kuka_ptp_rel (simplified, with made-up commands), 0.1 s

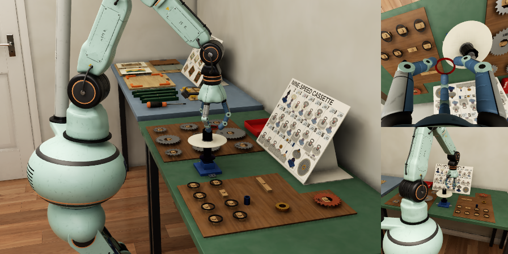R joints 31 11 119 5 44 -72, 340 -209 186, 0 0 -100, 80 60 0, 38, tips 0 -26 147, 25 15 146, -23 14 147. Torso joints 291. Base. Camera -362 -1550 718, 40 86 -33, 91 -42 -1

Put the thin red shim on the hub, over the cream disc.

PTP_REL {A1 -2.69, A2 -2.24, A3 3.23, A4 -0.04, A5 -4.02, A6 1.52}
GRIP(23.9)
